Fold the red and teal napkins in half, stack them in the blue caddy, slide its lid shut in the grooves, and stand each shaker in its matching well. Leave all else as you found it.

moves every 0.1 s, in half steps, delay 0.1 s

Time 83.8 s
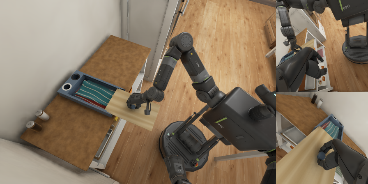C558 R506695338500600500404500527017t515530624i523563625m506562625r490543556l478542551e565609392 L553675253501600500485500401013t515473624i515433626m507456575r490460566l478461559e620638216

R433494528
R427494533
R421494536
R418496537
R414496536
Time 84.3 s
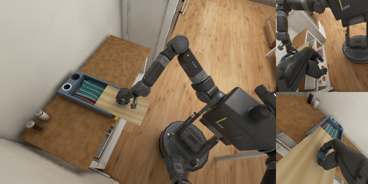C558 R488695345500600500404500527017t514531624i523563625m506562625r490543556l478542551e562613392 L553675253501600500485500401013t515473624i515433626m507456575r490460566l478461559e620638216

R414496536e468524482
R413496537
R413494537
R411496539
R414496536
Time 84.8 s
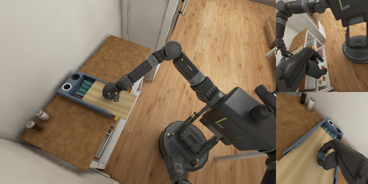C558 R465695355501600500404501527017t515530624i523563625m506562625r490543556l478542551e555620388 L553675252501600500485500401013t515473624i515433626m507456575r490460566l478461559e620638216

R420496535
R425496532
R443496526
R460494517
R476494511
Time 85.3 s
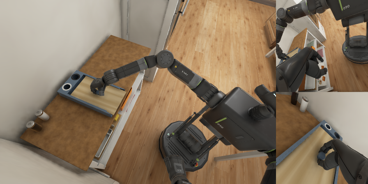C558 R447695362501600500404501527017t515531624i523563625m506562625r490543556l478542551e545628380 L553675252501600500485500401013t515473624i515433626m507456575r490460566l478461559e620638216

R484496507
hold
hold
R502496501
L503498500
hold
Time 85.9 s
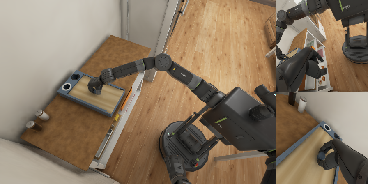C558 R444695364500600500404500527017t515530624i523563625m506561625r490543556l478542551e543631377 L553675252501600500485500401013t515473624i515433626m507456575r490460566l478461559e620638216

Rt501508498i499495499m500498499
Rt500499500i500499500m500499500
Ri500501500m500501500
Rt500499500i500502500m500502500
Rt500499500i500502500m500502500
Rt500498500i500503500m500503500
Rt500491500i500509500m500509500r500498503l500499503
Rt501483500i500514500m500514500r500497504
Rt501480499i500514500m500515500r500498506l501498506
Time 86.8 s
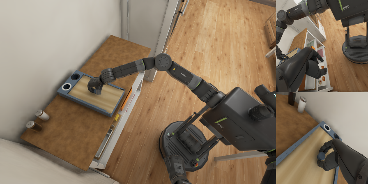C558 R443695364500600500404500527028t514525624i523569625m506567625r490543557l478541552e543631377 L553675252501600500485500401013t515473624i515433626m507456575r490460566l478461559e620638216

Rt501487500
Rt500498500i500505500m501504500l500500503
Ri500501500r500500502l500500502
R503484500t500504500r500500502
R503464500t500502500i500499500m500501500r500500502
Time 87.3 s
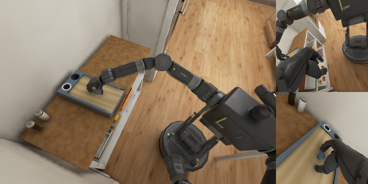C558 R443695364500600500404500527058t515509624i523583625m506582625r490540563l478540558e543630377 L553675252501600500485500401013t515473624i515433626m507456575r490460566l478461559e620638216

R504438498r500500502l501500501
R507424498
R505418497499506502500 L506496508500496500500
R505422494497516503500 L506496521500492500500
R506442489495526506500 L507494532500488500500
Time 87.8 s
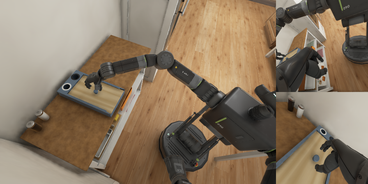C558 R444681364500600500404500528057t515511624i523582625m506583625r490540566l479539559e545626376 L553675253501600500485500401013t515473624i515433626m507456575r490460566l478461559e620638215

R505472488492532506500 L507494542500486500500
R505496488492536506500 L509494546502484501500
R504502485492536506500 L509494549502482501500
R507502485492536506500 L510492547502482501500
R506500484491538508500e494490467 L510492547500482500500e504482501
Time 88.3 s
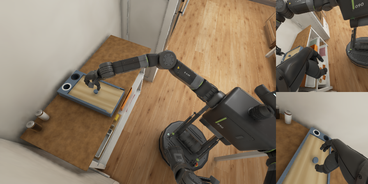C558 R444675361494600495415497553057t515511624i523582625m506583625r490540566l479539559e545621371 L554674263501600500498500400013t515473624i515433626m507456575r490460566l478461559e622637213

R506502487491538508500 L509492549500482500500
R506502484492536506500 L509494549500482500500
R507502485492536506500 L509494549500482500500
R506502487492534506500 L509494543502484501500
R505500488492530506500 L508494538502486501500
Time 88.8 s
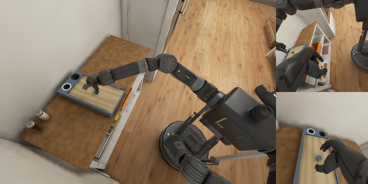C558 R444676357485598491436498577057t515511624i523582625m506583625r490540566l479539559e544619364 L556673275502600500513500401013t515473624i515433626m507456575r490460566l478461559e623633214

R505500491495522503500 L506496528500488503500
R504498493497514503500 L506496518
L505498507500498500500
hold
hold
